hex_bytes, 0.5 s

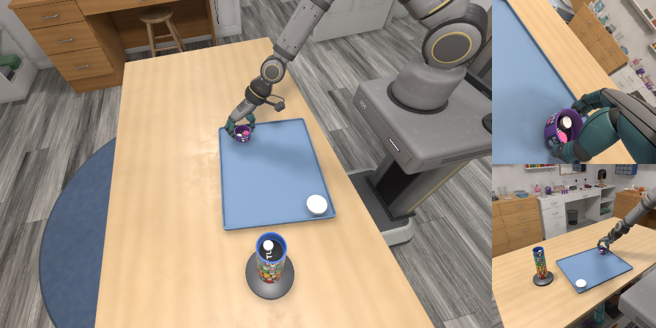R -48 574 543, 0 100 0, -95 0 -30, 44, tips 13 10 105, 21 67 105, 6 66 105. Base. Camera 606, -5 81 59, 100 6 0

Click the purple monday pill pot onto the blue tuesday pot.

AD887B6327FE7FA7C3A2B800800800800800800800800800800800800
